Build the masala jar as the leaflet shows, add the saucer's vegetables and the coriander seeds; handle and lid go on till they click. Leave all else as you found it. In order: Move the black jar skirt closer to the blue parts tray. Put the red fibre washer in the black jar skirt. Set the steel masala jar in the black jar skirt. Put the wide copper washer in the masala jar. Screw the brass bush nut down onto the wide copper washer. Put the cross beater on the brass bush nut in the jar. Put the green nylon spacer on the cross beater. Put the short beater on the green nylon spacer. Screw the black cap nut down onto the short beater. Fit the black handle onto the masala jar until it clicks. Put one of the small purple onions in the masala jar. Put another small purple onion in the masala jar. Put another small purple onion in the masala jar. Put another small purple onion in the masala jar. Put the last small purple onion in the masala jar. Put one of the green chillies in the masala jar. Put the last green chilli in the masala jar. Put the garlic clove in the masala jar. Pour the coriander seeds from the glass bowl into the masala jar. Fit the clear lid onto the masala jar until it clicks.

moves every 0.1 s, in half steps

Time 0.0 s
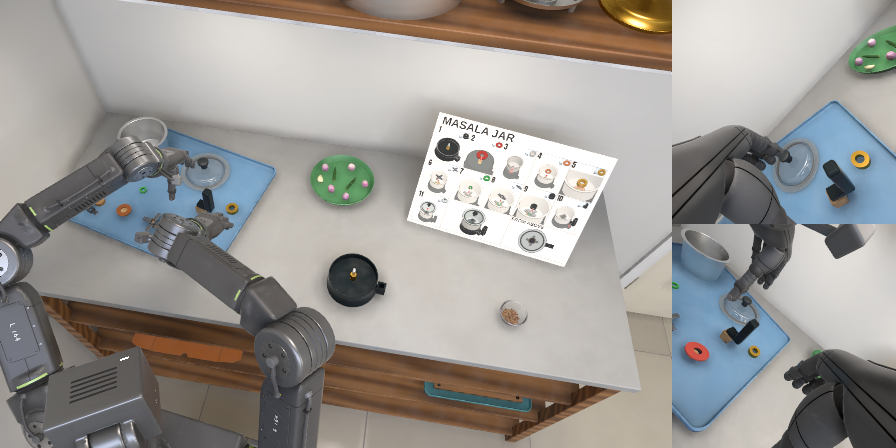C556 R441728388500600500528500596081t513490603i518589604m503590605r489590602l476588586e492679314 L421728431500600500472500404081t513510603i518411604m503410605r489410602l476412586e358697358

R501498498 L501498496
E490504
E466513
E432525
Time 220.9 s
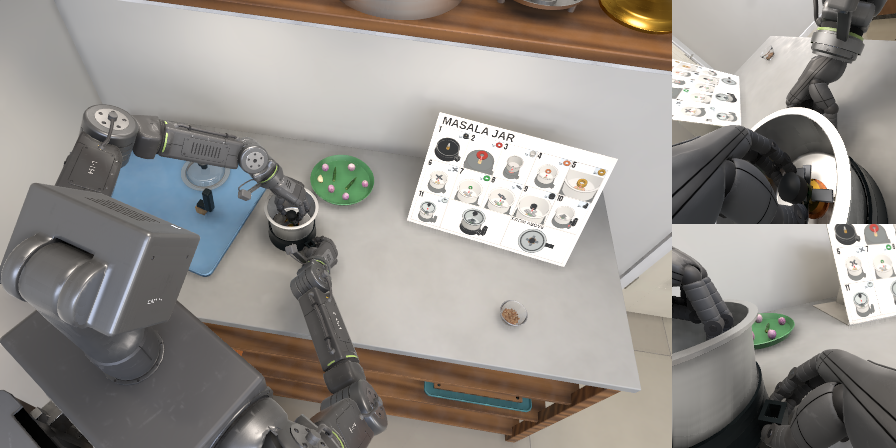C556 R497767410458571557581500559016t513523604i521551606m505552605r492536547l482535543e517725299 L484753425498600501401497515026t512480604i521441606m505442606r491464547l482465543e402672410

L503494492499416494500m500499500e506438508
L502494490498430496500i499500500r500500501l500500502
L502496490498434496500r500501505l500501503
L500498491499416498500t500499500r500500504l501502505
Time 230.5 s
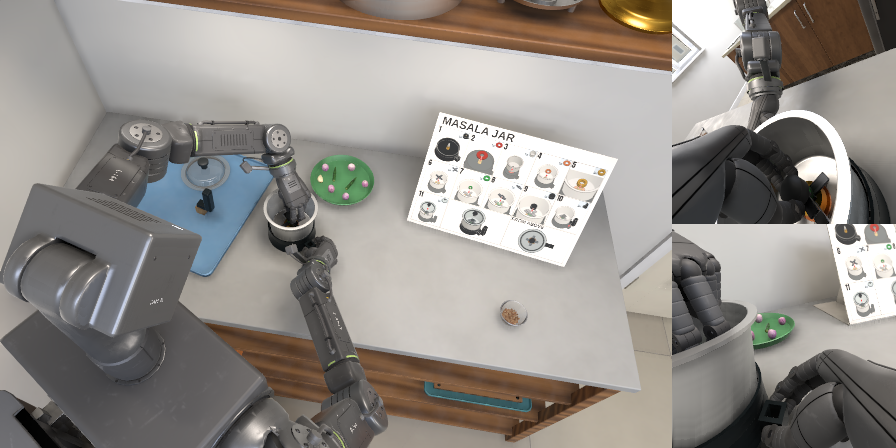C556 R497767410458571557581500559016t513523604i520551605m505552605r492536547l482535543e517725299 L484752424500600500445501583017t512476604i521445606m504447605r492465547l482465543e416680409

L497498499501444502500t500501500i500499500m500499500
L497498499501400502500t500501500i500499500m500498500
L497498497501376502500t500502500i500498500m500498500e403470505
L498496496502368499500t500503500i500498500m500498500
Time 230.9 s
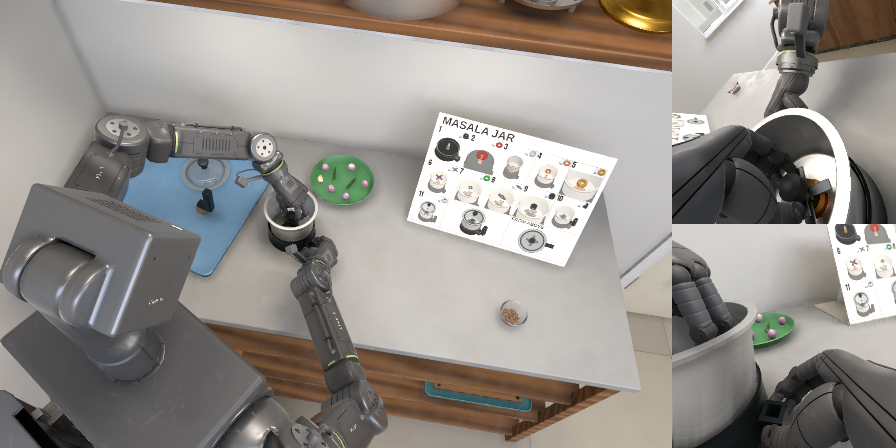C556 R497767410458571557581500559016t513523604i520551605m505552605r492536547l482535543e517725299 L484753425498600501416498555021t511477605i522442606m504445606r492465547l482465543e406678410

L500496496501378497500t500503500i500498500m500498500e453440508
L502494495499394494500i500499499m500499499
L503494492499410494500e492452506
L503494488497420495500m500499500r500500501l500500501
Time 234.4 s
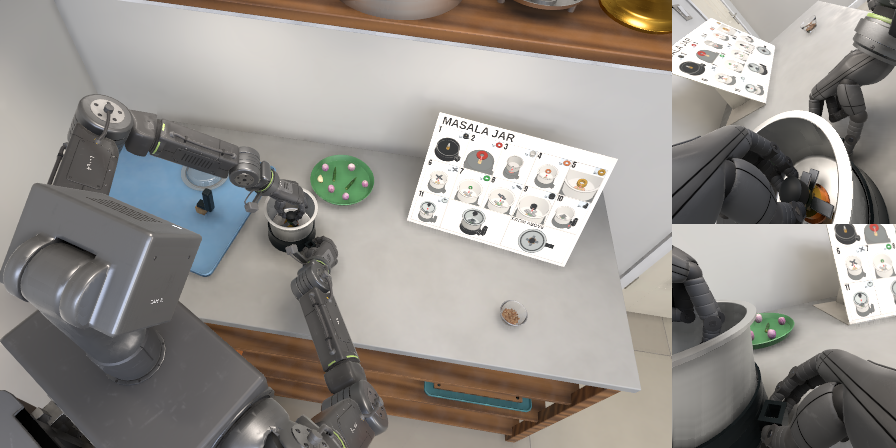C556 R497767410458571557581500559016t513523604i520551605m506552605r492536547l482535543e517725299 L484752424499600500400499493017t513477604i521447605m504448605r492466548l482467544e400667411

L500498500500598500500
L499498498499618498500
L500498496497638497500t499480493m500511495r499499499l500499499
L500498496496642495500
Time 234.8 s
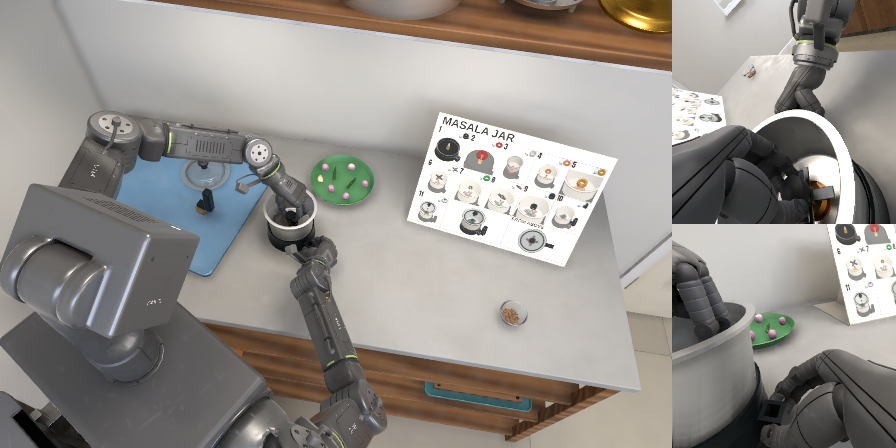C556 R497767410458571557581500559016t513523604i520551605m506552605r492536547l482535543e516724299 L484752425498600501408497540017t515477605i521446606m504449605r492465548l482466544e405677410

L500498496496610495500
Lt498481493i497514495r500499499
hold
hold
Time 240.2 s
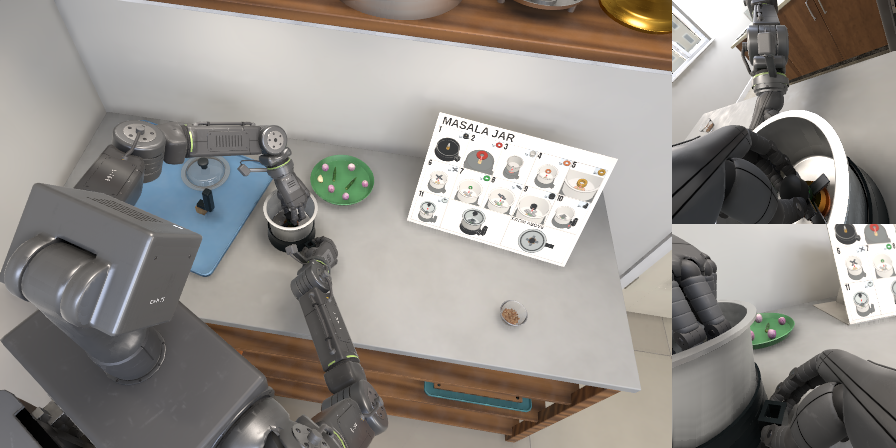C556 R497767410458571557581500559016t513523604i520551606m506552605r492536547l482535543e517725299 L484753424500600500439500579017t515475604i520444605m504447605r492465548l482465543e414680409

hold
L497496495501504502500
hold
Lt497481493r499499500
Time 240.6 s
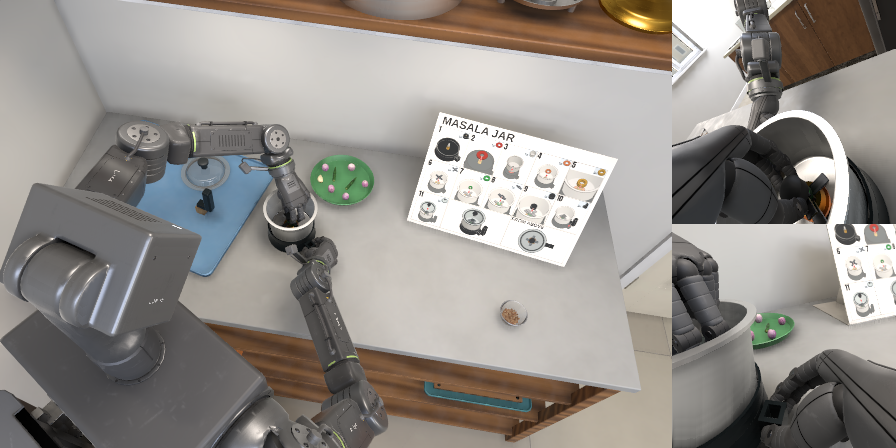C556 R497767410458571557581500559016t513523604i520551606m506552605r492536547l482535543e517725299 L484752424501600499445501583017t515476604i520444605m504447605r492465547l482465543e415680409

L500498496500500500500
hold
hold
hold
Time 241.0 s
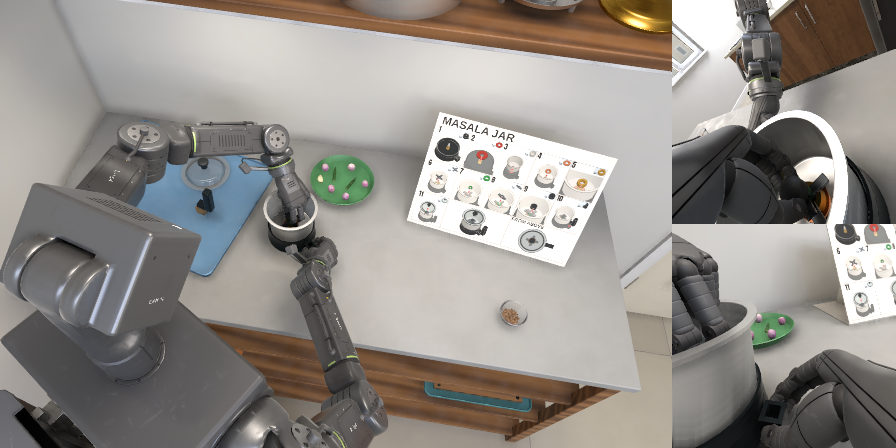C556 R497767410458571557581500559016t513523604i520551606m506552605r492536547l482535543e517725299 L484752424501600499445502583017t514476604i520445605m504447605r491464547l482465543e415681409

L498496496501496502500t497484495i499508498m501507497
L498496496502488504500t499493498i499503499m500503499
L498498496502452504500t500501500i500499500m500499500
L498498496502412504500i500499500
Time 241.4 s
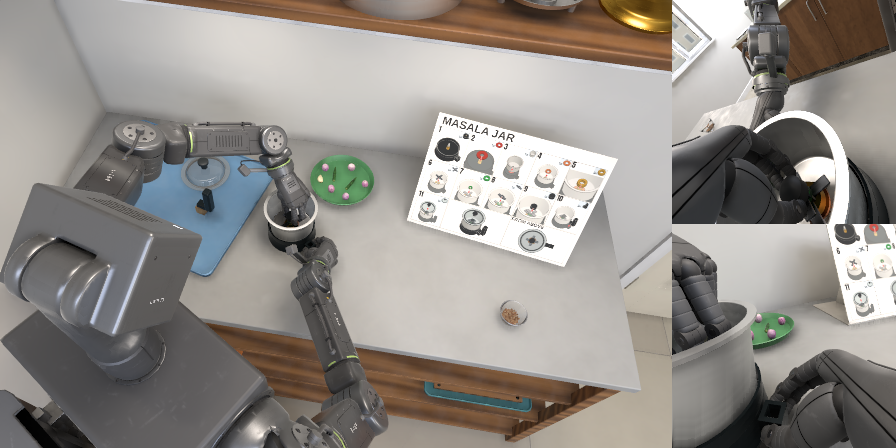C556 R497767410458571557581500559016t513523604i520551606m506552605r492536547l482535543e517725299 L484752424500600499439501579019t514477604i520444605m504446605r491464547l482465543e413680409

L498498496501378502500t500501500i500498500m500498500e408470505
L497498497502370499500t501501500i500498500
L500494496500402496500
L501494493499442494500
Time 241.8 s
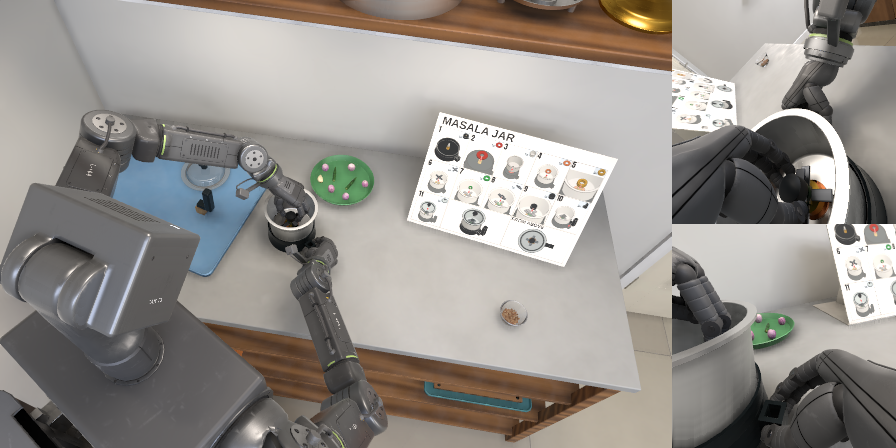C556 R497767410458571557581500559016t513523604i520551606m506552605r492536547l482535543e517725299 L484753424499600500403499523023t514478604i520441605m504444606r491464547l482465543e400675410

L501494493498476496500m500500499
Li500501500
Li500502500
hold
Lt498497500m501502500r501502508l501503507
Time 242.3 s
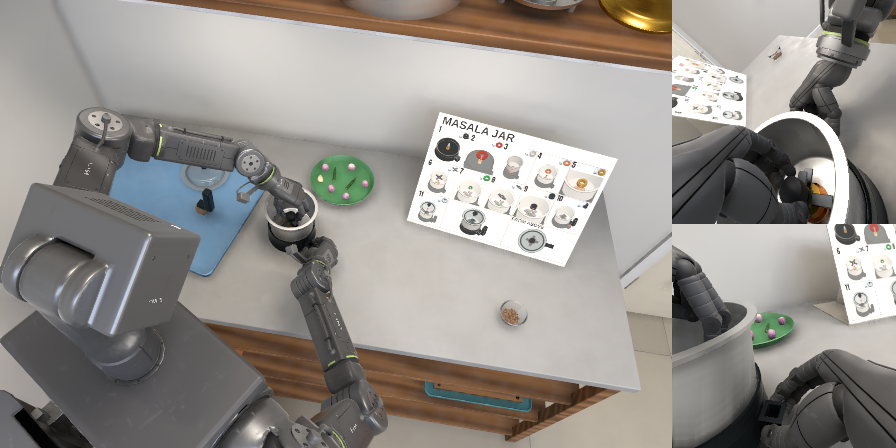C556 R497767410458571557581500559016t513523604i520551606m506552605r492536547l482535543e517725299 L484752424500600500401500517023t514479604i520443605m504444605r491464547l482465543e399674410

Lt498495500i500504500m501504500
hold
Lt499500500i500504500m500499500
Lt500491497i499503499m500504498
Lt502481494i498507498m500508497r499500498l500500498
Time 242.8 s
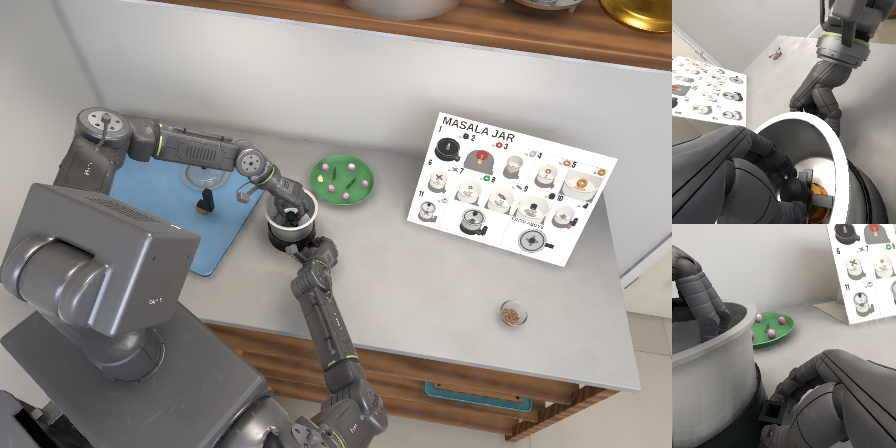C556 R497767410458571557581500559016t513523604i520551606m506552605r492536547l482535543e517725299 L484752424500600500402500517021t513478605i520445606m505444605r492466555l482468550e399674410

L501500497500502500500t502480494m500509497
L501498497500512500500t502482494r500500498l501500498
L501498497500522500500i499508497r500500498l501500498
L501498497500532500500r500500498
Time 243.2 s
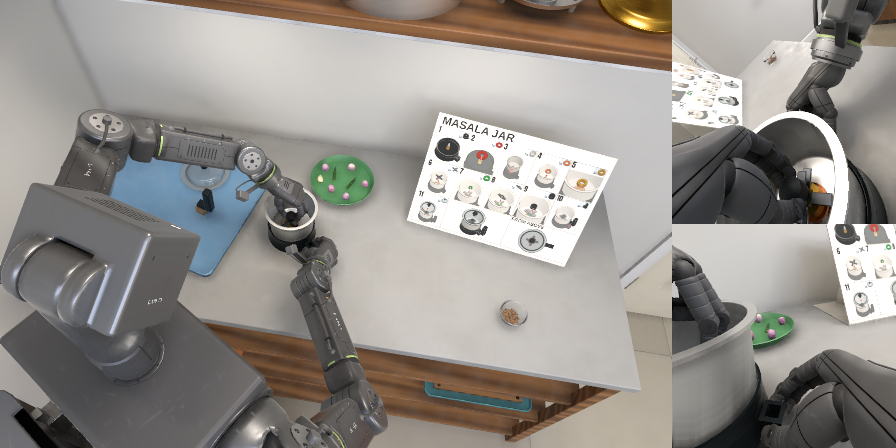C556 R497767410458571557581500559016t513523604i520551606m506552605r492536547l482535543e517725299 L484752424500600499403500524018t514475604i520445605m505445605r492466552l483468547e399675410

L501498497502536499500t501483494r500500498l500500498
L500498496502538499500
L500498496500538500500t499483495r500500498l500500498
Ri499493498m498491496 L500498496500538500500
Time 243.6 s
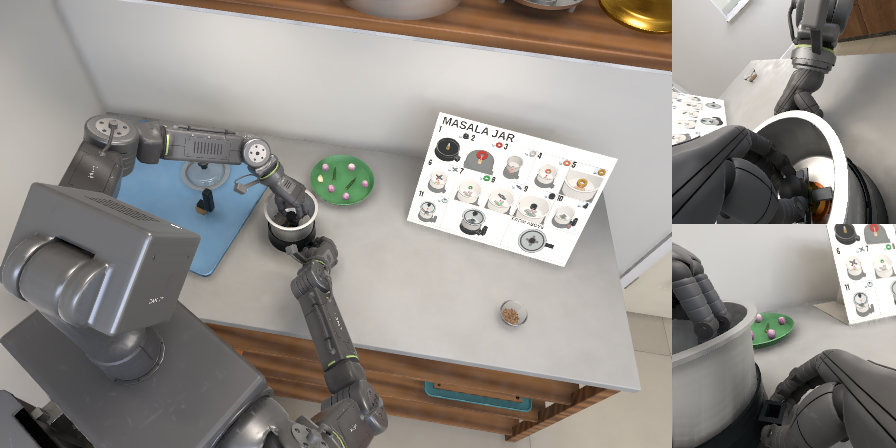C556 R497767410458571557581500559016t513523604i520551606m506552605r492536547l482535543e517725299 L484752424500600500410500543017t516475604i520444605m505446605r492466550l482468545e402677409

L500498496500538500500t497482494i499509498m500508497r500500498l500499498e531508501
L500498496500538500500t497480492i499511497m500509496r500499498
L500498496500538500500t497477491i499512497m500510496
L500498496500538500500i499513496m500511495l500499499
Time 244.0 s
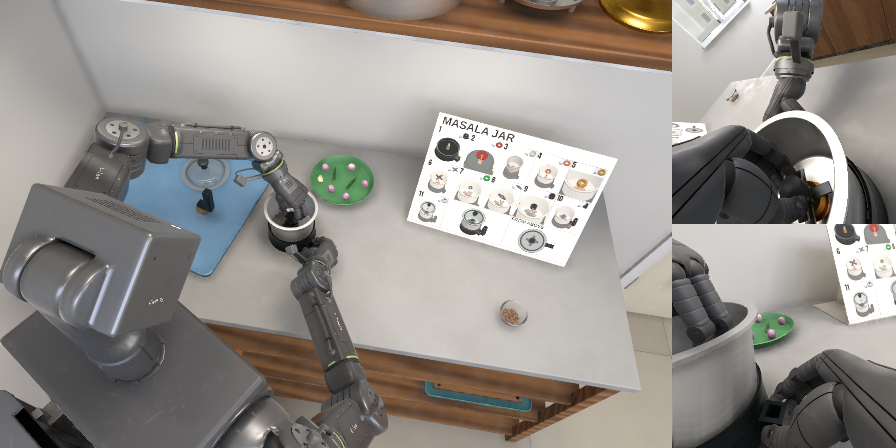C556 R497767410458571557581500559016t513523604i520551606m505552605r492536547l482535543e517725299 L484752424500600500421500561017t516475604i520444605m504446605r492465548l482467544e406679409

L500498496500536500500r500499499
L500498496500528500500t496477490
hold
hold
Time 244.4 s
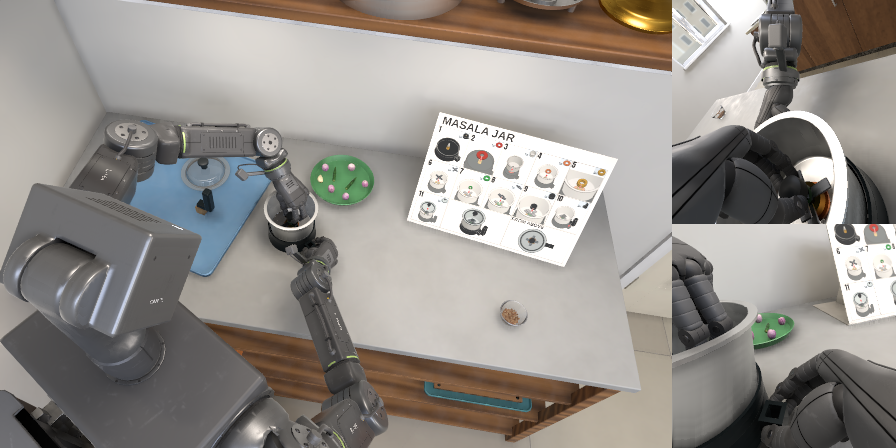C556 R497767410458571557581500559016t513523604i520551606m505552605r492536547l482535543e517725299 L484752424501600499430501571016t516475604i520445605m504446605r492465548l482466543e410680409

hold
Lt495477491i498512496m501510496r499499499l500499500
hold
Rm500492497 L498496496501502502500
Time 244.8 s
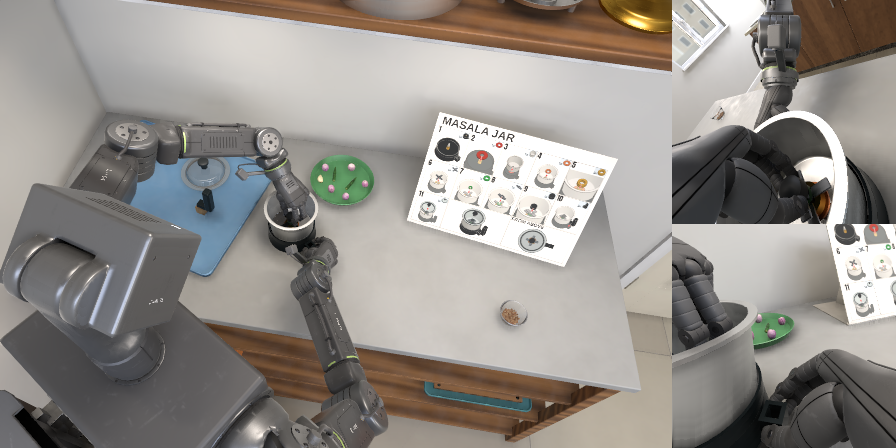C556 R497767410458571557581500559016t513523604i520551606m505552605r492536547l482535543e517725299 L484752424501600499430501572017t516475604i520445605m504446605r491464547l482465543e410680409

L498496496501510502500t494477491
L498498496501522502500
L500498496501530502500
L500498496500532500500
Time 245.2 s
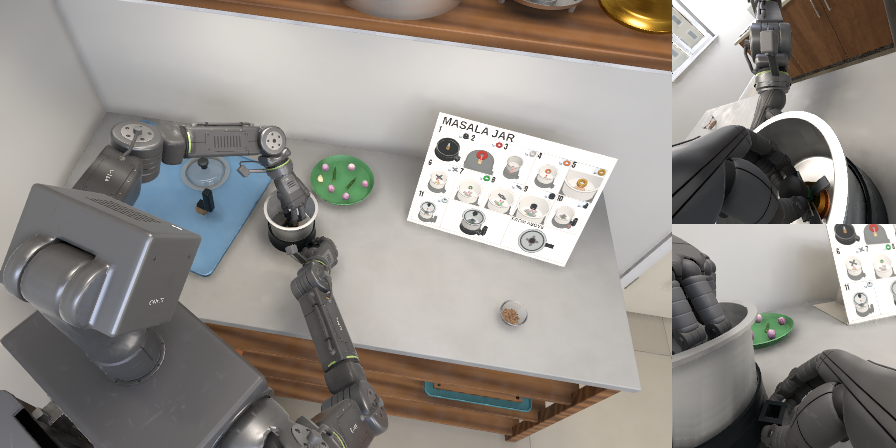C556 R497767410458571557581500559016t513523604i520551606m505552605r492536547l482535543e517725299 L484752424500600499438500579017t515475604i520445605m504446605r491464547l482465543e412680409

L498498496500524500500
Lt493477490
hold
hold
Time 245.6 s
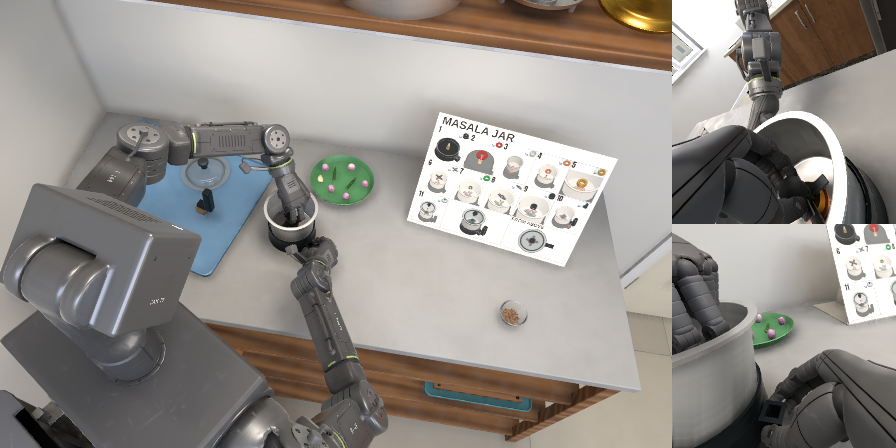C556 R497767410458571557581500559016t513523604i520551606m505552605r492536547l482535543e517725299 L484752424501600499445501583017t515475604i520445605m504446605r491464547l482465543e415681409

L498498496501502502500
hold
Rt503515496i499494498m500494497 Lt495483494i499508498m500508497
Rt501505499i500498499m500498499 Lt498494498i500503499m500503499
Rt500499500i500501500m500501500 Lt500501500i500499500m500499500
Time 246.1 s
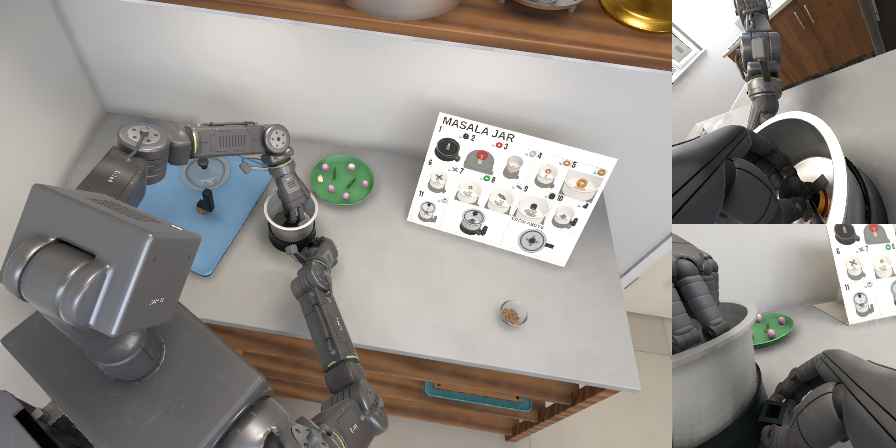C556 R497767410458571557581500559017t513522604i520551606m505552605r492536547l482535543e517725299 L484752424500600499445501584017t515475604i521445605m504446605r491464547l482465543e415681409

Rt500499500i500502500m500501500 Lt500501500i500499500m500498500
Rt500499500i500502500m500502500 Lt499502500i500498500m500498500
Rt500498500i500503500m500503500 Lt499502500i500498500m500498500
Rt501495500i500507500m500506500r500499501l500500501 Lt499506500i500494500m500494500r500501501l500500501
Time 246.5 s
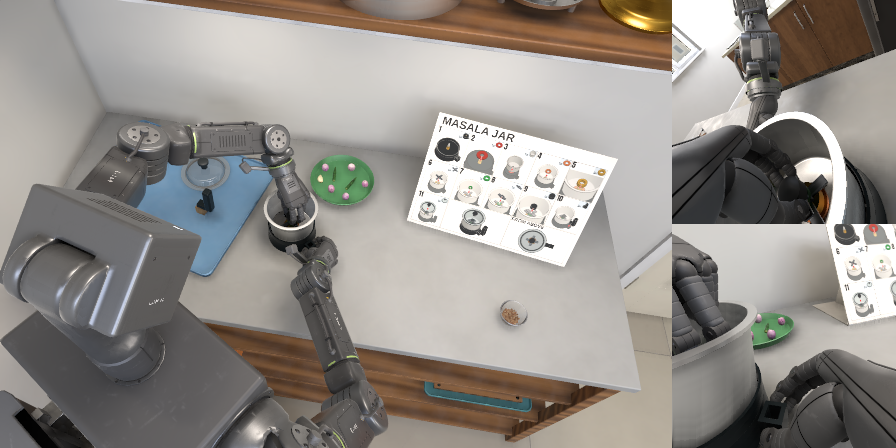C556 R497767410458571557581500559022t512520605i520554606m505555605r492536547l482535543e517725299 L484752424500600499445500584022t515478604i521443605m504443605r491464547l482465543e415681409

Rt501489500i500513500m500511500r500500503l501498502 Lt499511500i500489500m501488500r500500503l500500502
Rt500487500i500516500m500514500r500499504l500498504 Lt498512500i499489500m501488500r500501504l501502504
Rt500491500r500497504l500499503 Lr501503504l500501503
Rt500496500r500498505l500500502 Lr500502505l501502504
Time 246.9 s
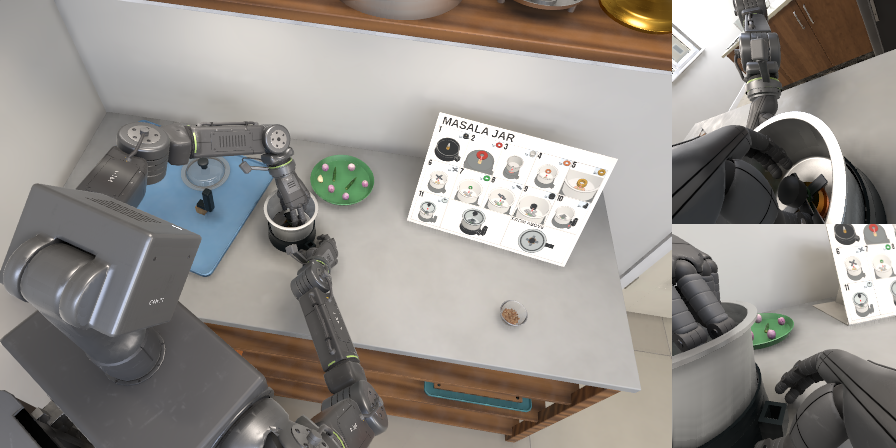C556 R497767410458571557581500559048t513508605i520569606m505568606r492535551l482533546e517725299 L484752424500600499445500584045t513489604i520431605m505431605r491465551l482466546e416681409

Ri500501500l501500501 Lr500501504l500501503
R502496495l500500501 L500494496
R508480488r500500502l500500501 L500474496
R520460476500498500500l500500501 L498450496r500500501l501500501e485472507
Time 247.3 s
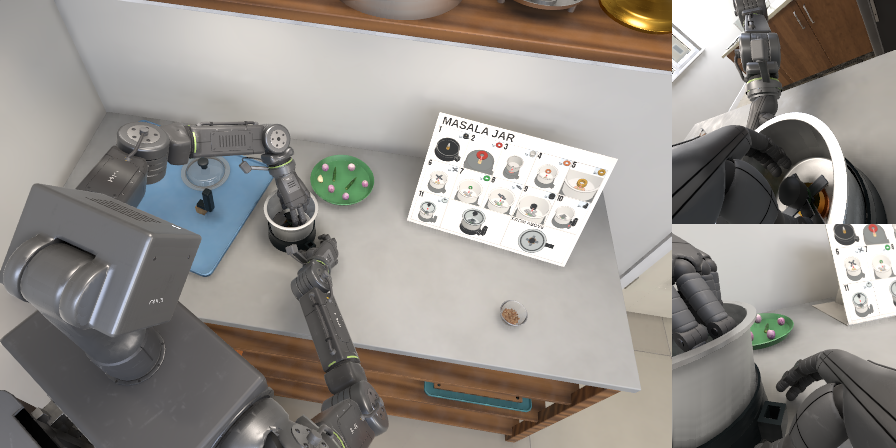C556 R497766410458571557581500559050t513507605i520570606m505570605r492534555l482533547e517725298 L484752424500600499445500584048t513491604i520430605m505430605r491466555l482467549e415681409

R542434461497492495500l500500501 L493424499500492500500e467456511
R565418450493484490500l500500501 L481412502500480500500
R589406444489474485500l500500501 L463428506500458500500
R602400440485466481500l501500502e642410464 L446454512500436500500
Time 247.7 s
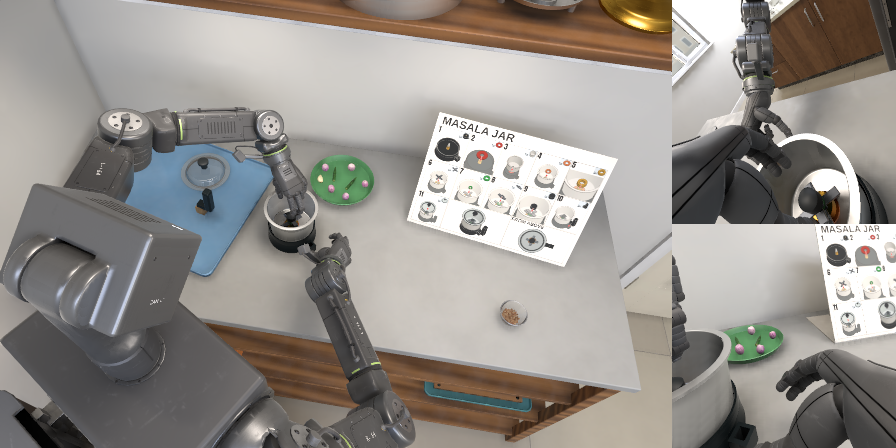C556 R506755403458574552577499564050t513507605i520570606m505570605r492534556l482533549e530721293 L481740424500600500438500578048t513491604i520430605m505430605r491466555l482467550e407674411

R612396438483460477500e644388463 L433478513500422500500
R617394438482458475500e634374461 L428490515499414498500
R618392437480458476500 L425496515499412498500
R620392436480458476500 L423496515499410498500
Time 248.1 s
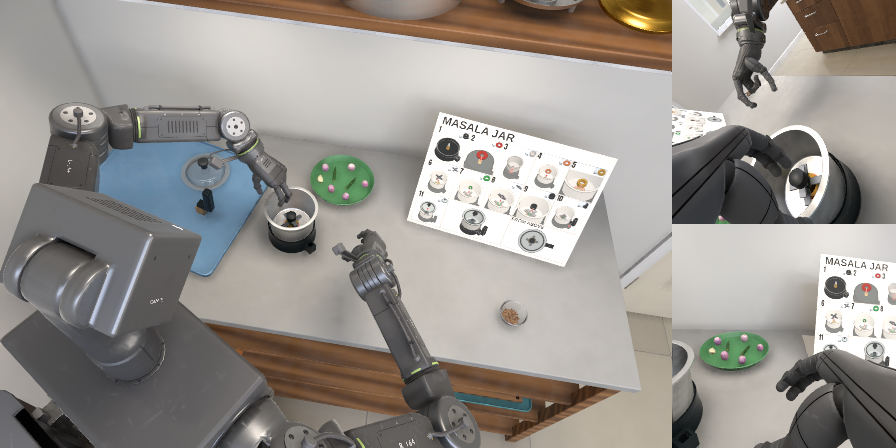C556 R524740393459584536562496579050t513507605i520570606m505570605r492534556l482533550e551703287 L471737427500600500410499544048t513491604i520430605m505430605r491466555l482467550e388669408

R620392436480460476500 L423496515499410498500
R617394438481460478500 L423496515499410498500
R604404444485464481500 L423496515499410498500
R587420454486470484500 L423496515499410498500
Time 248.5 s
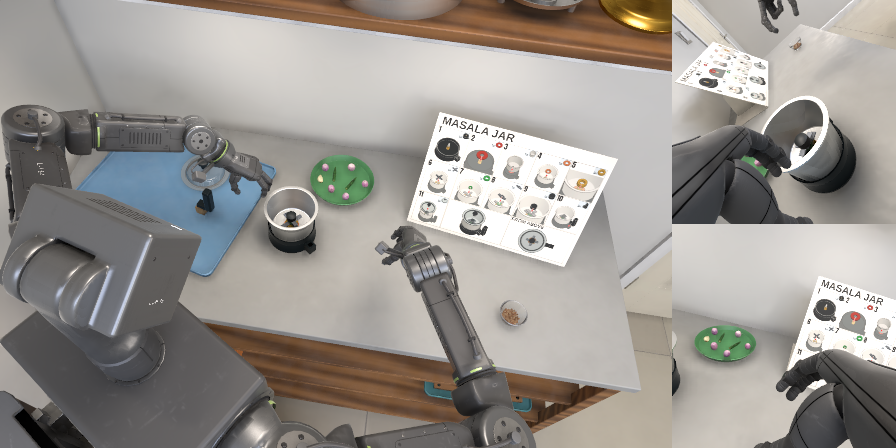C556 R540726384464591521546498589050t513507605i520570606m505570605r492534556l482533550e562685279 L460737430500600500400500502048t513491604i520430605m505430605r491466555l482467550e372666402

R556446468491480489500 L425496515499412498500
R529470482495488494500 L426496516499412498500
L426496516500410500500
L425496519500410500500
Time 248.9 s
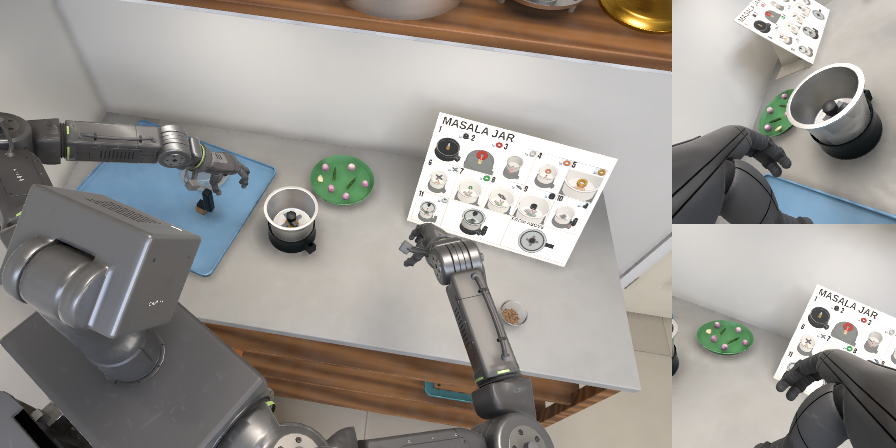C556 R549718379468594512535500594050t513507605i520570606m505570605r492534556l482533550e564680277 L446737433500600499414499449048t513491604i520430605m505430605r491466555l482467550e362664395

L425496519502410499500
L427496518502412499500
L435496517502422499500
L449498513502436499500
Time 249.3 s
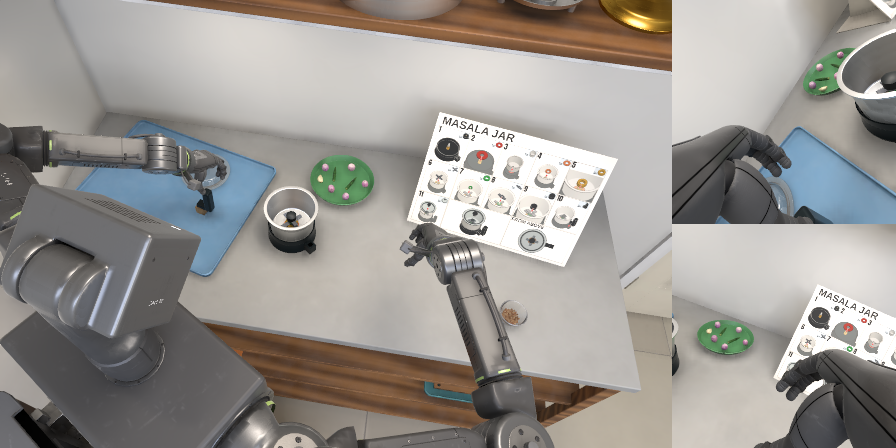C556 R549718379468594512535500594050t513507605i520570606m505570605r492534556l482533550e564679277 L435737436501600499446500416048t513491604i520430605m505430605r491466555l482467550e357663391

L467498509503458501500
hold
L493498499501492502500
hold
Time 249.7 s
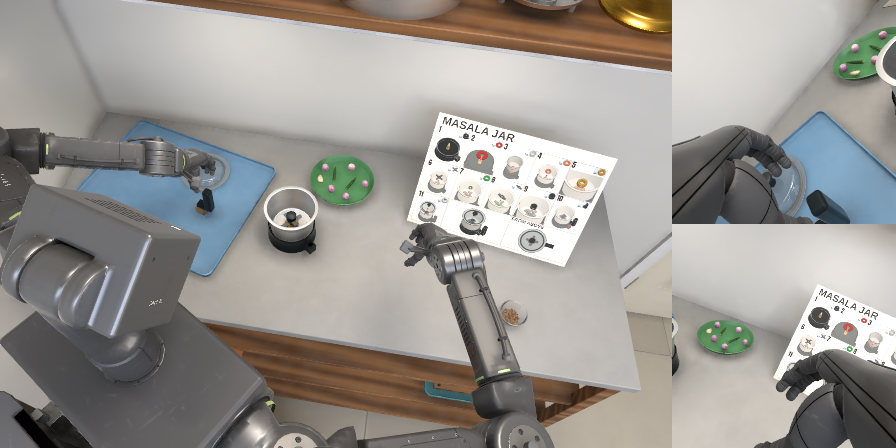C556 R549718379468594512535500594050t513507605i520570606m505570605r492534556l482533550e564679277 L431737438500600500462501407048t513491604i520430605m505430605r491466555l482467550e356663390

hold
hold
L501520493500502500500t500497500i500503500m500503500
L502540490500504500500t500495500i500505500m500505500
L502556490t500495500
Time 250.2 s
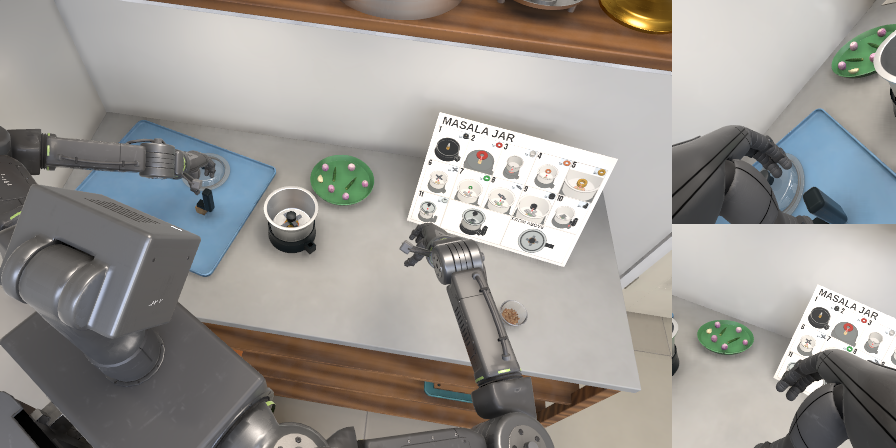C556 R549718379468594512535500594050t513507605i520570606m505570605r492534556l482533550e564679277 L431738437500600500462500407046t513490604i520432605m505431605r491466555l482467550e357663391

L500558491500504500500t500495500i500505500m500505500
L499548494t500496500i500505500m500505500
L499536494t500496500m500505500
L500522496t500496500i500504500m500505500
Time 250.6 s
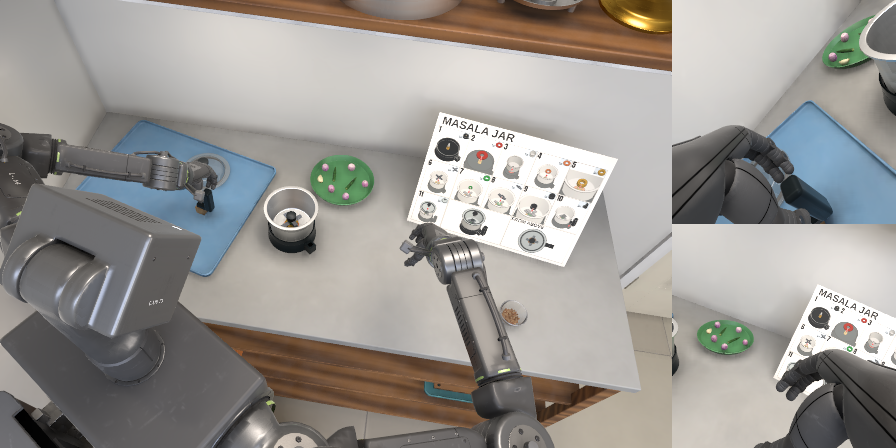C556 R549718380468594512535500594050t513507605i520570606m505570605r492534556l482533550e564679277 L431748436500600500460500408033t513484604i520439605m505438605r491466555l482467550e359666393

Lt500496500i500504500m500505500
Lt500496500i500504500m500505500
Lt500496500i500504500m500505500
L499498498t500496500i500504500m500505500
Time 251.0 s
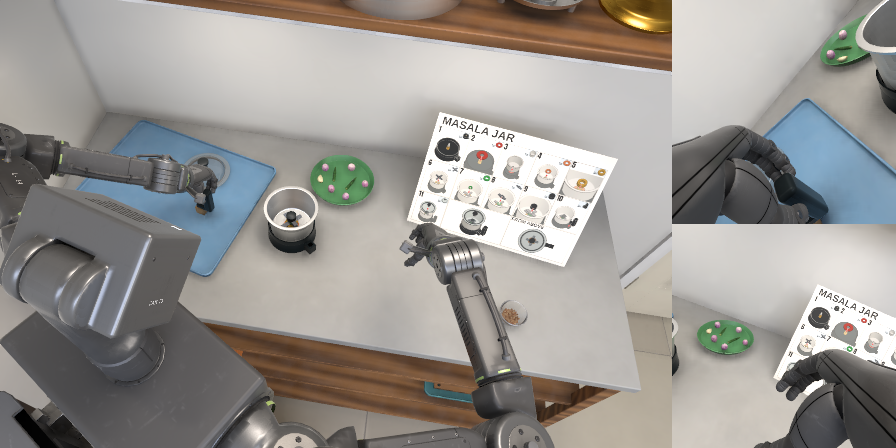C556 R549718379468594512535500594050t513507605i520570606m505570605r492534556l482533550e564679277 L431749436500600500460500408024t513480604i520443605m505443605r491466555l482467550e360666393

Lt500496500i500504500m500505500
Lt499500500i500504500m501500500
Li500505500
Lt500496499i500501500m500503499
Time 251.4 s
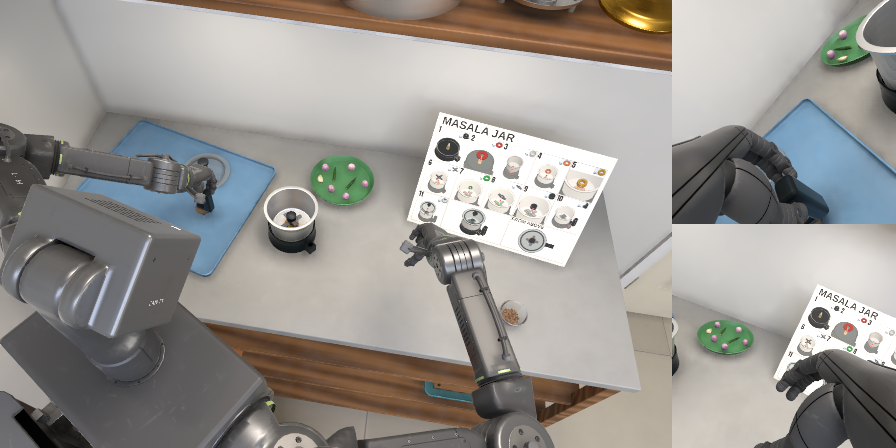C556 R549718379468594512535500594050t513507605i520570606m505570605r492534556l482533550e564679277 L431749436500600500460500408021t513479605i520447606m506446606r491466555l482467550e359666393

Lt501489497i500502499m499506498r500500499l500500499
Lt502483495i499505498m499508497r500500497l500500498
Li499506498
Li499507498m500508497l501500498
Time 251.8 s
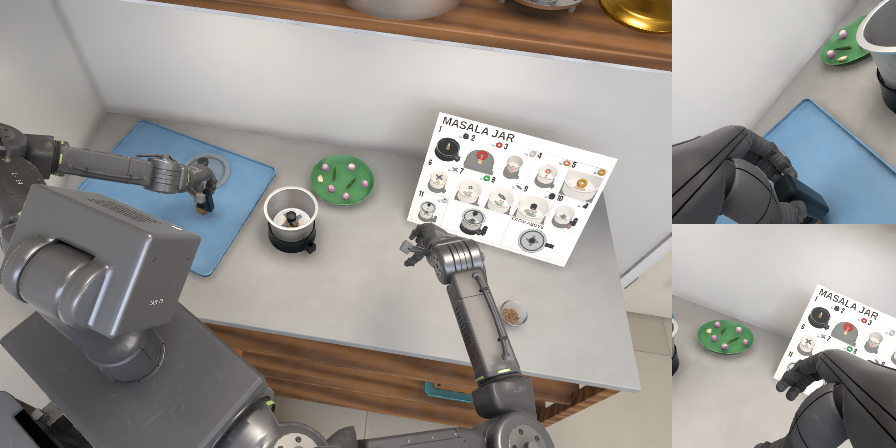C556 R549718379468594512535500594050t513507605i520570606m505570605r492534556l482533550e564680277 L431749436500600500460500408018t513477604i520447605m505447605r491466553l482467548e359666393

Lr500500498l501499498
L499494498r500500498
L499478498t501485496r500500498l500500498
L504460494500502500500
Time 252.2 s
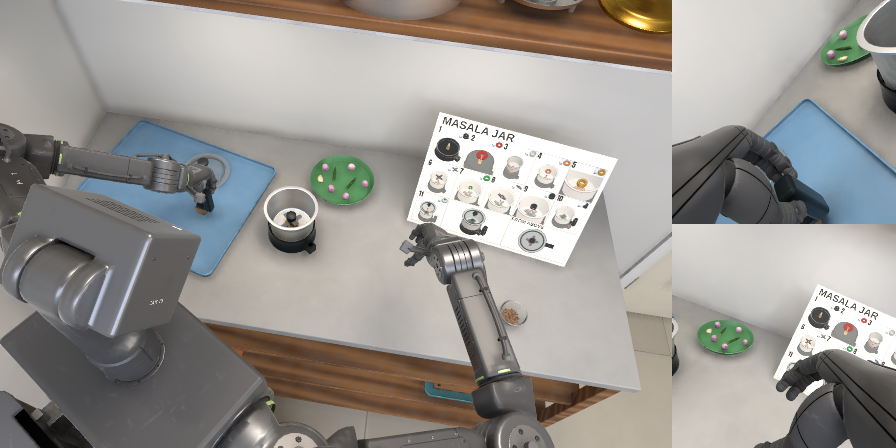C556 R549718380468594512535500594050t513507605i520570606m505570605r492534556l482533550e564679277 L431748436500600500460500408017t513477604i520447605m505447605r492466551l483467546e359666393

L522444477500504500500r500500498l500500498
L545438455499508498500
L574438431499512498500
L595442410497516497500r500499498l500499499
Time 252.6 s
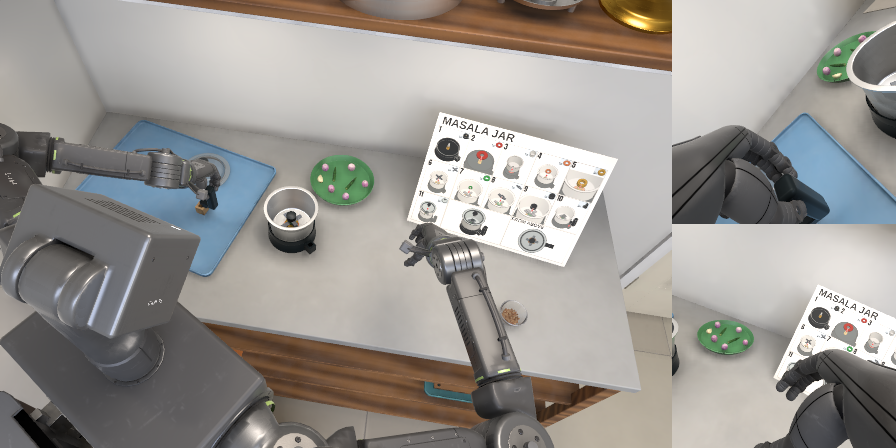C556 R549718379468594512535500594050t513507605i520570606m505570605r492534556l482533550e564679277 L435741432501600500458500409017t513477604i520447605m505447605r492466549l482467544e358665392

L609446397497520497500
L615448392497520497500
L618446393498520496500e587514555
L623444399498520496500
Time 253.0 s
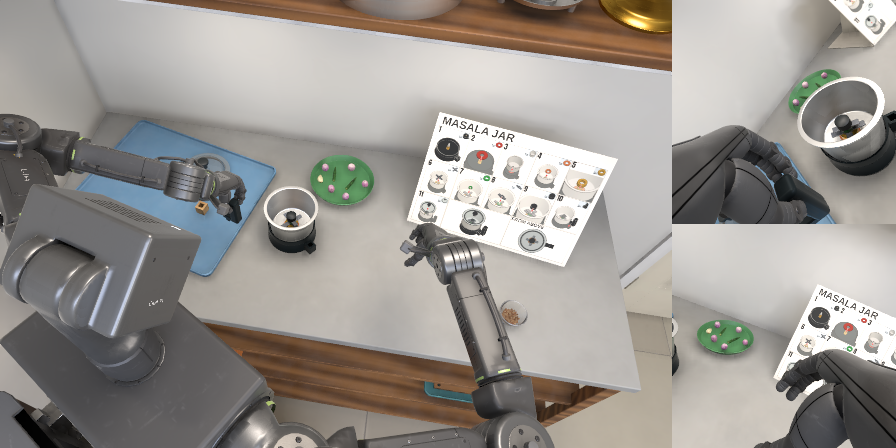C556 R549718379468594512535500594050t513507605i520570606m505570605r492534556l482533550e564680277 L452732417502600498449500414017t513477604i520447605m505447605r492466548l482466544e367667399

L629442412498522496500
R501498497 L637442428497522497500
L643440447497524497500
L650440462498524496500e646476541
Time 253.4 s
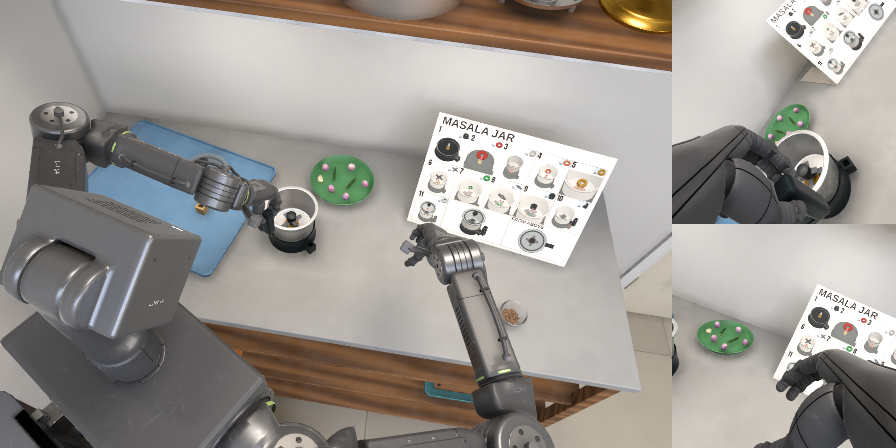C556 R549718379468594512535500594050t513507605i520570606m505570605r492534556l482533550e564680277 L473723404503600497440500420017t513477604i520447605m505447605r492466548l482466543e387668408

L653440474498524496500e646464530
L650448482498524496500e638464518
L628482496498520496500e615486507
L596526509498516496500e577514500
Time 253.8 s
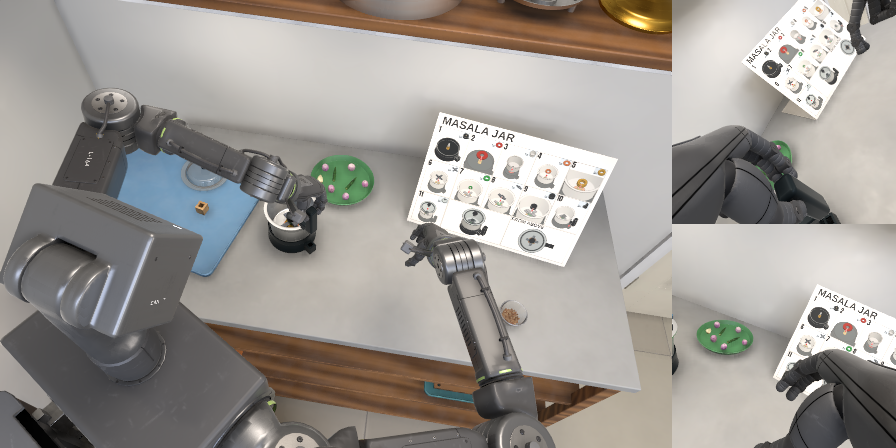C556 R550718379468594512535500594050t513507605i520570606m505570605r492534556l482533550e564679277 L499715400503600495429499430017t513477604i520447605m505447605r492466548l482466543e409663412

L549568521500510496500
L509594529500506496500
L482604533
L472600530
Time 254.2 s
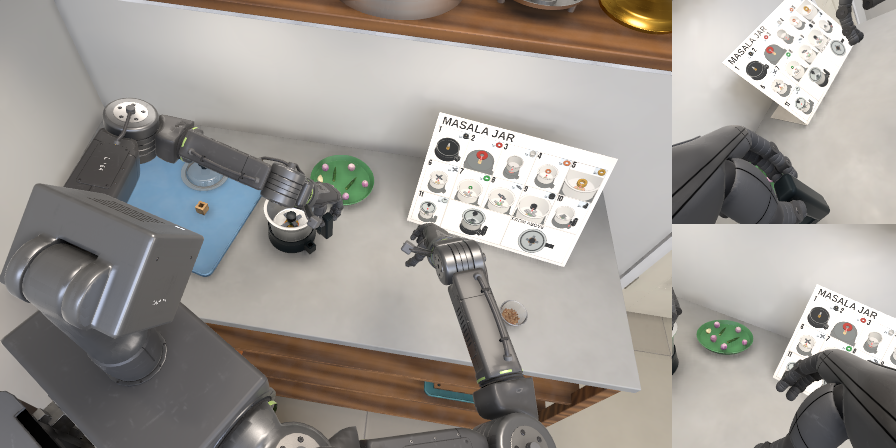C556 R550718379468594512535500594050t513507605i520570606m505570605r492534556l482533550e564679277 L505727403505600494426500433017t513477604i520447605m505447605r492466548l482466543e413670411

L475572522
hold
hold
hold
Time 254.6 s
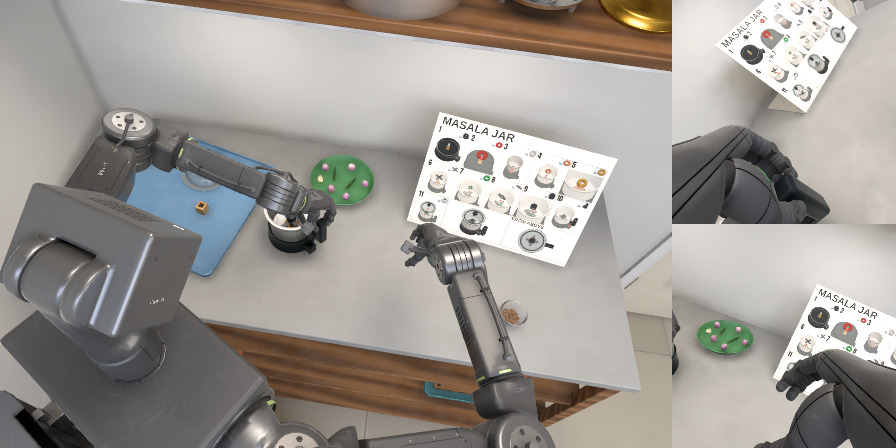C556 R550718379468594512535500594050t513507605i520570606m505570605r492534556l482533550e564679277 L502736406505600494426500433017t513477604i520447605m505447605r492466548l482466543e410674410

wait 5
L497500499
hold
hold
L495512498501500502500
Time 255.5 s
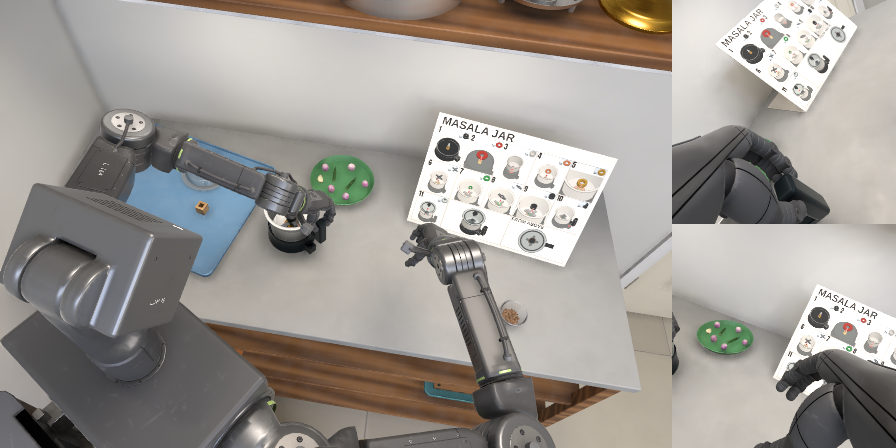C556 R550718379468594512535500594050t513507605i520570606m505570605r492534556l482533550e564679277 L502736406505600495426500433017t513477604i520447605m505447605r492466548l482466543e410675410

L489526496
L487534495
L487534495501500502500
L492528497
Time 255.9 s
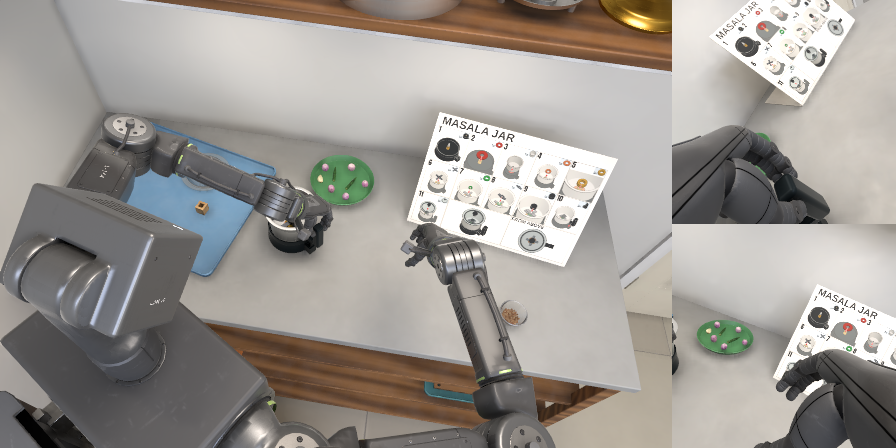C556 R550718379468594512535500594050t513507605i520570606m505570605r492534556l482533550e564679277 L501741406504600495426500433017t513477604i520447605m505447605r492466548l482466543e409677410

L495524498
L497520499
L497520499
L498522496
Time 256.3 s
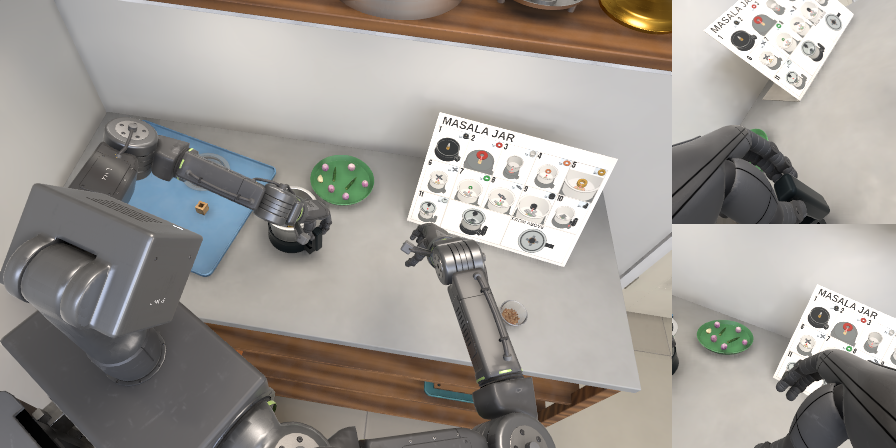C556 R550718379468594512535500594050t513507605i520570606m505570605r492534556l482533550e564679277 L500745406504600495426499433017t513477604i520447605m505447605r492466548l482466543e410679409

L499522498
L499516498
hold
hold
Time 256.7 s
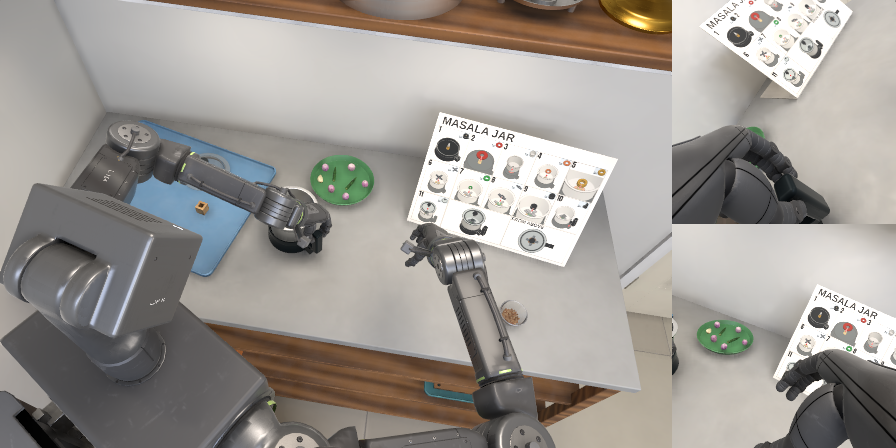C556 R550718379468594512535500594050t513507605i520570606m505570605r492534556l482533550e564679277 L500748406504600495426499433017t513477604i520447605m505447605r492466548l482466543e410680409

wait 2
L497502499t502478492i498512495m499512494r500499500l500499500
L496506502t503470488i498516494m499516492
L495512503t503470487r500499499
L495512503t504469487i498515494m499516492l500500499
